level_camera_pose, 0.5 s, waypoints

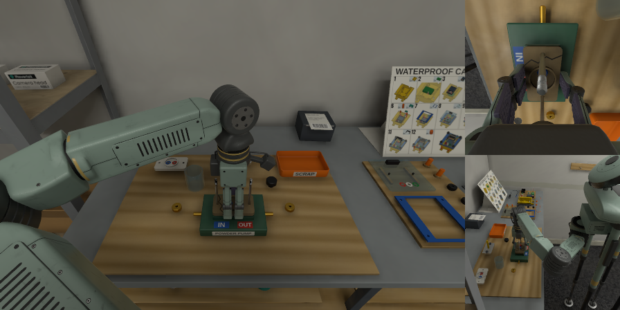R 2 424 345, 0 100 0, 0 0 100, 55. Base. Head 0 39. Camera 1357, 0 63 78, 100 0 0
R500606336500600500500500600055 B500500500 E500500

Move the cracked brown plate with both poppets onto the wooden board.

R500578338500600500500500600046
